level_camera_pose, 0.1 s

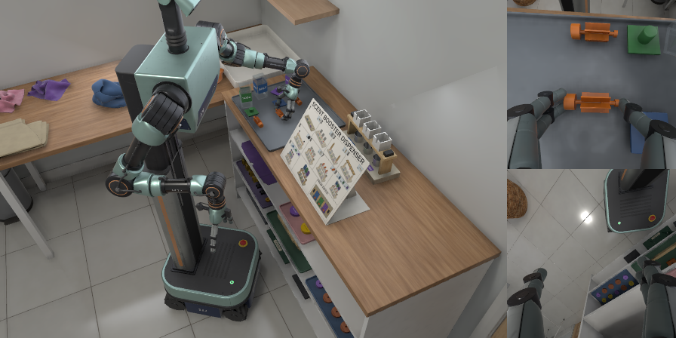R -191 1275 946, -2 99 -11, 30 11 95, 126, tips 0 -75 146, 12 74 147, -12 74 147. L 61 1287 1665, -42 88 -20, -41 1 91, 74, tips 0 47 146, 12 -44 147, -12 -44 147. Base. Camera 1315, -4 71 71, 100 6 0
R452819487498599489530511595126t500500500i500500500m500500500 L515822666458588480459501591074t500500500i500500500m500500500 B500500500

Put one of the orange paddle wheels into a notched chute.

L515821666458588480459501591059t500491500i500507500m500508500
